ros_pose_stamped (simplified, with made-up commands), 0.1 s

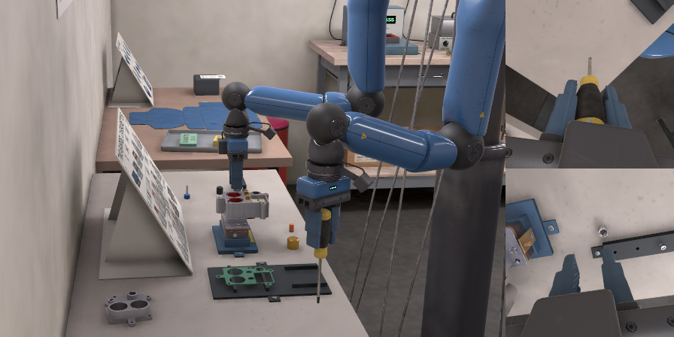R 329 -361 102, 0 1 -100, -31 -95 -1, 28. L 420 215 177, 0 0 -100, -98 -20 0, 29. Base. Camera 1160 1408 746, -42 -86 -30, -90 44 2
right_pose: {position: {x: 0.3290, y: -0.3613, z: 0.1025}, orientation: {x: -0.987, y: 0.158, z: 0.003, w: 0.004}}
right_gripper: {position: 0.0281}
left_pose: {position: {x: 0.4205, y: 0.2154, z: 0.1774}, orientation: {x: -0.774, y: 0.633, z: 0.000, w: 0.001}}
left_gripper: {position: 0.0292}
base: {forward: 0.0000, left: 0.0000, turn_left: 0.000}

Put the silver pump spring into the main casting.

right_pose: {position: {x: 0.3278, y: -0.3763, z: 0.0752}, orientation: {x: -0.987, y: 0.159, z: 0.000, w: 0.000}}
left_pose: {position: {x: 0.4203, y: 0.2157, z: 0.1776}, orientation: {x: -0.774, y: 0.633, z: 0.000, w: 0.002}}
left_gripper: {position: 0.0000}
base: {forward: 0.0000, left: 0.0002, turn_left: 0.000}
